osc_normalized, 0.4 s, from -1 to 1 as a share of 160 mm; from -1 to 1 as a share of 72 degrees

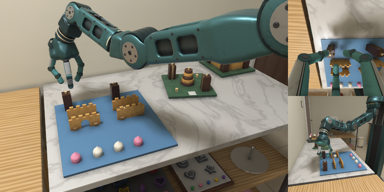R 700 162 118, 0 0 -100, -72 -69 0, 45, tips 0 -31 152, 27 15 153, -27 15 152. Base. Camera -66 398 514, 69 -51 -52, -60 -80 0

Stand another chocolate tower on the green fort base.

[-0.006, 0.089, -0.040, -0.005, 0.000, 0.009, 0.39, 0.000, 0.000, 0.000, 0.000, 0.000, 0.000, 0.000, 0.000, 0.000, 0.000, 0.000, 0.000]
